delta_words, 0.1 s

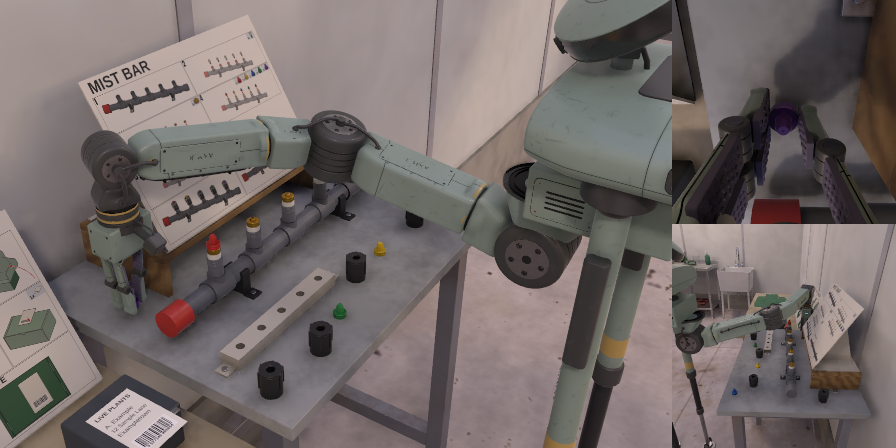R -329 764 1010, -1 100 0, 54 1 84, 20. Base. Camera 798, 0 53 85, 100 0 0

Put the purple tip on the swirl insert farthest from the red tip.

R right 14 up 46 near 9 tipaway 0 close 10 B500500500
